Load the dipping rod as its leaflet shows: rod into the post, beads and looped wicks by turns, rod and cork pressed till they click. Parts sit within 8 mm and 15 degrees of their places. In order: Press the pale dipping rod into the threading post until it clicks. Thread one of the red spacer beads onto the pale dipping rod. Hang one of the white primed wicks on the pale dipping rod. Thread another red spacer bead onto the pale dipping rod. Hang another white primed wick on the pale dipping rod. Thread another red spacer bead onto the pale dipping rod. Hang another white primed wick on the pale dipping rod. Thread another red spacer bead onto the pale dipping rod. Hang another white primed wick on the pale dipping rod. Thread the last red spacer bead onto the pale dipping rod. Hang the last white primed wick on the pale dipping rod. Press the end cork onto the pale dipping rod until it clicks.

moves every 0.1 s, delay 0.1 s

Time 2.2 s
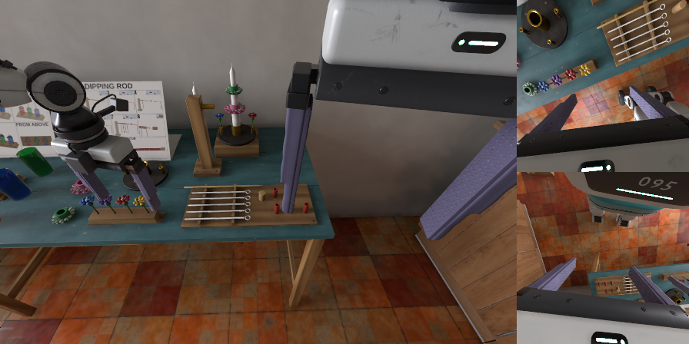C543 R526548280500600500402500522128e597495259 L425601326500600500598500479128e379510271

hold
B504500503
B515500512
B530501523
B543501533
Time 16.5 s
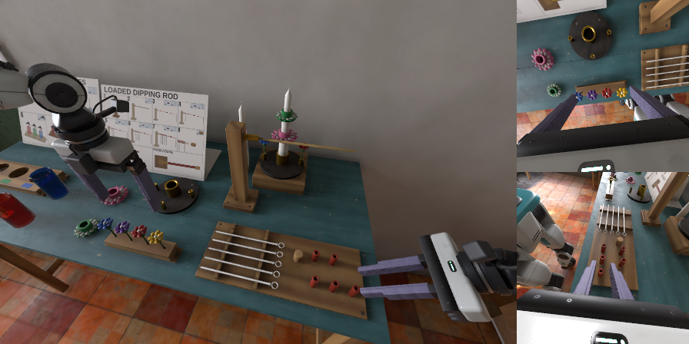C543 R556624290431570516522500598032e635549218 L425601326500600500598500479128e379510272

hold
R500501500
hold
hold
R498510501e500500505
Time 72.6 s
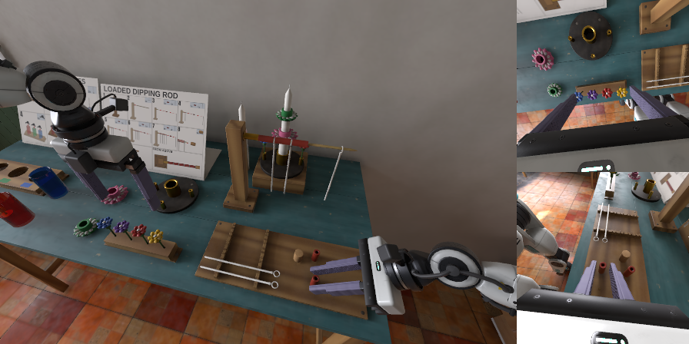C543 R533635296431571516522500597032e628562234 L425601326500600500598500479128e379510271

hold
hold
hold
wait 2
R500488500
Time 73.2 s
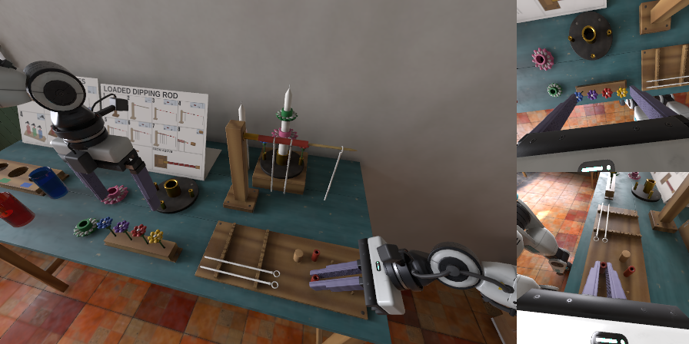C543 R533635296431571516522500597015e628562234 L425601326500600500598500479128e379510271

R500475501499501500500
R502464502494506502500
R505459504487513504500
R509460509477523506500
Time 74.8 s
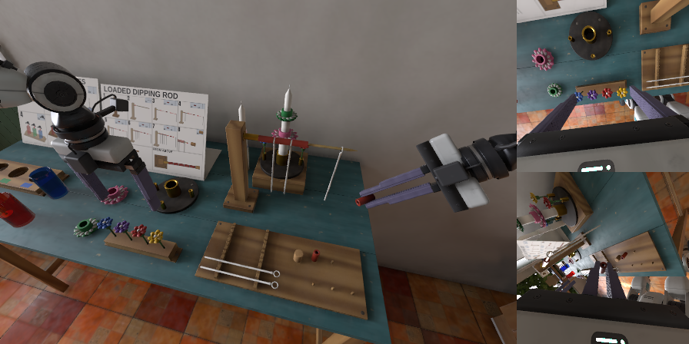C543 R560592324431570516531549418015e629540241 L425601326500600500598500479128e379510271

R523481525465535508500
R523480527472529506500
R520479529481521504500
R510483526490511502500
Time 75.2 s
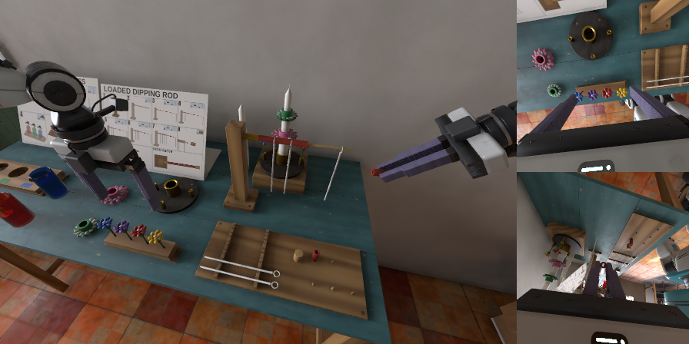C543 R570583335431570516483506402015e625535249 L425601326500600500598500479128e379510271

R500488521
R495493513
R495497506
R497499503
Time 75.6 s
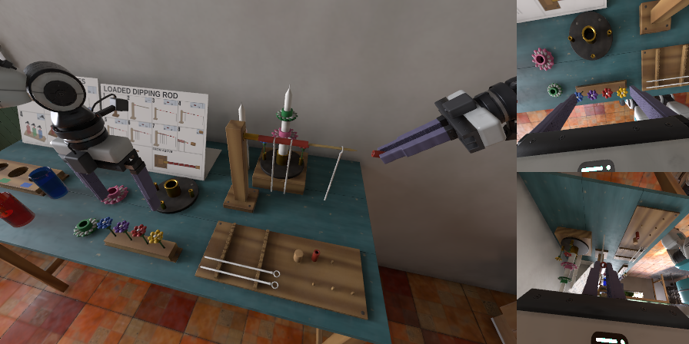C543 R570579343431571516478500403015e619533257 L425601326500600500598500479128e379510271

R498500501500500500500
hold
hold
hold
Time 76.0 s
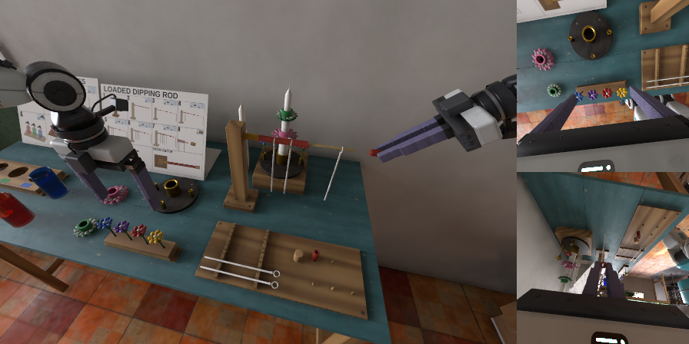C543 R569579343431571516478500403015e618532258 L425601326500600500598500479128e379510271

R495500501
R490499502
R488499503
R488500503
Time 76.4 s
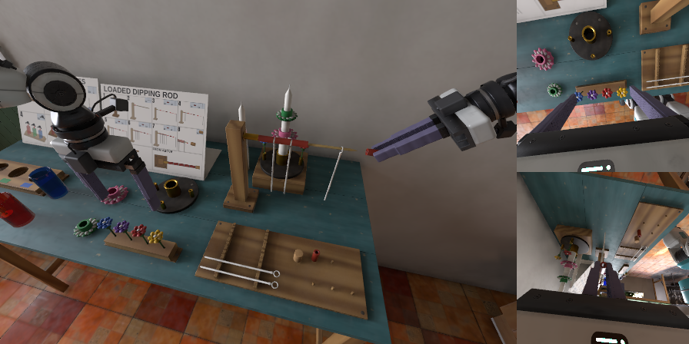C543 R567578344431571516478500403015e618532258 L425601326500600500598500479128e379510271

R488500503
R489500502
R489500502
R489500503
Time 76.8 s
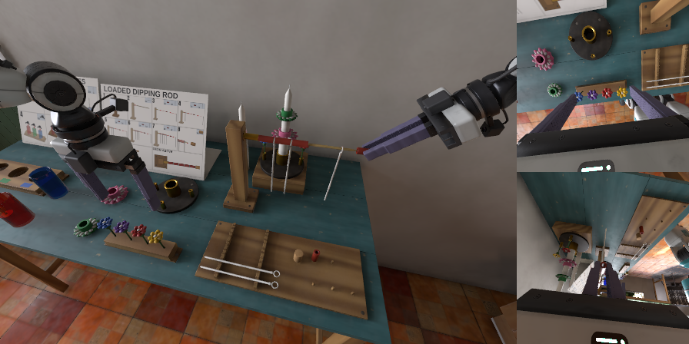C543 R561579345431571516478500403015e617532260 L425601326500600500598500479128e379510271

R488500503
R487500503
R487500503
R485500504
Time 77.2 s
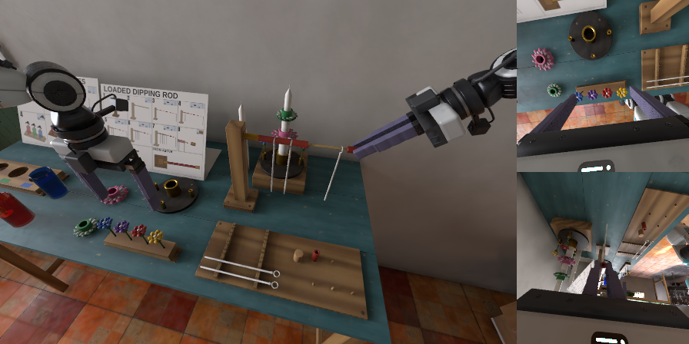C543 R556579346431571516478500403015e615532261 L425601326500600500598500479128e379510271

R482500504
R479500505
R476500506
R474500506
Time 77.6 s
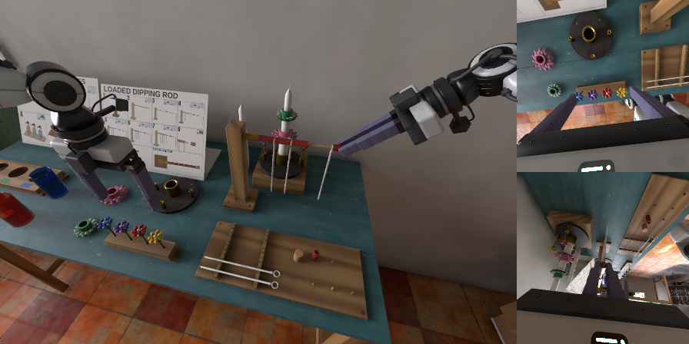C543 R547579348431571516478500402015e612532264 L425601326500600500598500479128e379510271

R476500506
R480500505
R485500504
R490500502500500500511
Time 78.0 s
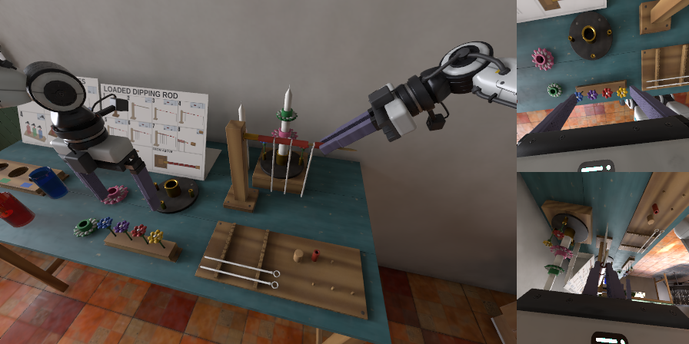C543 R538579351431571516478500402015e608531268 L425601326500600500598500479128e379510271

R495500501
hold
hold
hold
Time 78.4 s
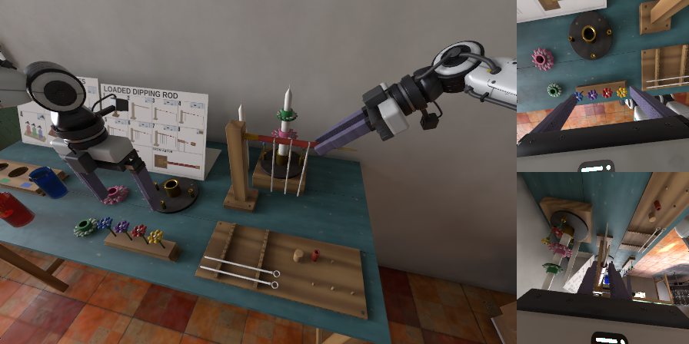C543 R536579351431571516478500402026e606531269 L425601326500600500598500479128e379510271

hold
R501489498e501492498
R501480493e504485494
R495481480e512486487
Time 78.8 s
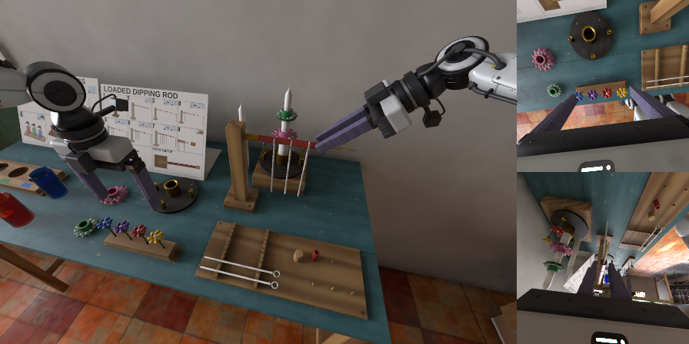C543 R536575350431571516478500403026e606530269 L425601326500600500598500479128e379510271

R487489467
R481498459
R478506456500500500488
R475514457
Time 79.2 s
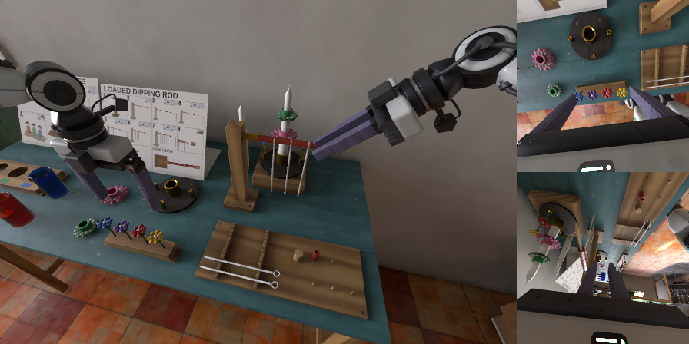C543 R530572336431571517477501403026e613525261 L425601326500600500598500479128e379510271

R474521460
R473527466
R473533471
R473539476
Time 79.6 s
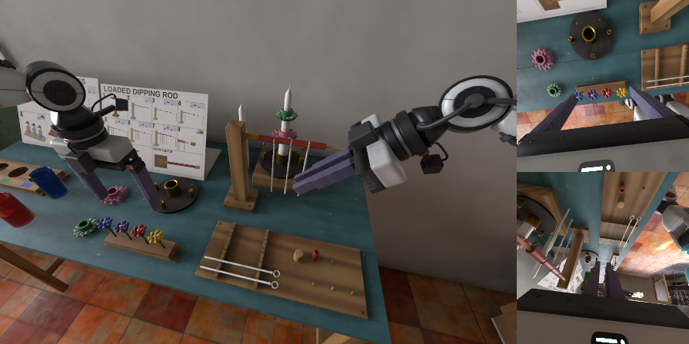C543 R518582319432571517477501403014e618524256 L425601326500600500598500479128e379510271

R474541481
R475542483
R475542483
R475543484
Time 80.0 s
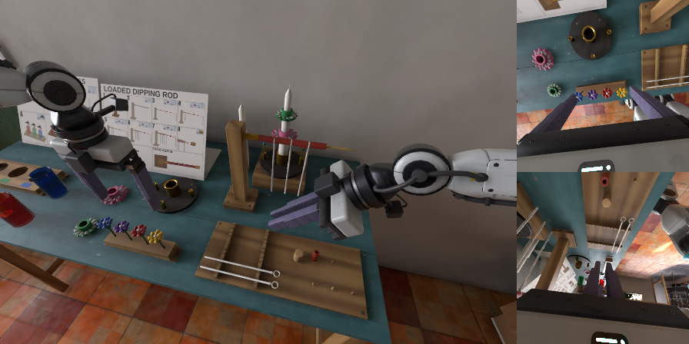C543 R507600311431571516478500403014e614527261 L425601326500600500598500479128e379510271

R476543485
R479541489
R482539492500500500500e458489526
R488532496e458487523
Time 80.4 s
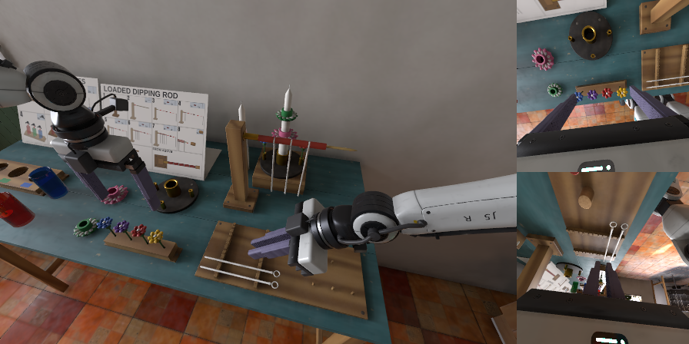C543 R496619305431571516478500403014e602527272 L425601326500600500598500479128e379510271

R493524499e465492516
R496515502e480499509
R498509502e492502504
R499504500e499502501
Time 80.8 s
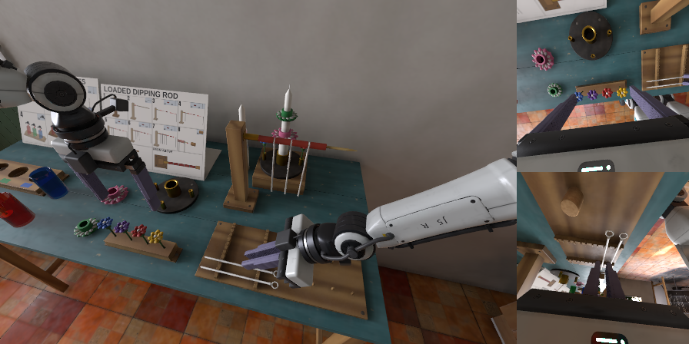C543 R493629304431571516478500403014e588525279 L425601326500600500598500479128e379510271

Re501501500
Re500500500
hold
hold
